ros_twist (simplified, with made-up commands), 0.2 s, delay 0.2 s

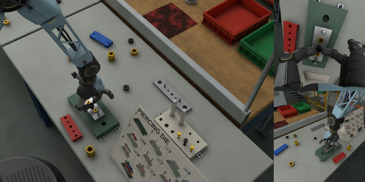R 558 -6 926, -3 2 -100, 93 37 -2, 15, tips 0 -22 158, 30 98 175, 0 17 160, -30 95 176. Base. Camera 389 -820 2118, 26 54 -80, 90 -43 0

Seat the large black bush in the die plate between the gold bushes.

twist: {linear: {x: 0.001, y: 0.002, z: 0.002}, angular: {x: -0.01, y: -0.02, z: 0.00}}
gripper: {position: 0.024}
thumb: {thumb_x: 0.000, thumb_y: -0.006, thumb_z: 0.000}
index: {index_x: 0.000, index_y: 0.071, index_z: -0.046}
middle: {middle_x: 0.000, middle_y: 0.009, middle_z: 0.000}
ring: {ring_x: 0.000, ring_y: 0.082, ring_z: -0.049}
cmd_vel: {linear: {x: 0.000, y: 0.000}, angular: {z: 0.00}}
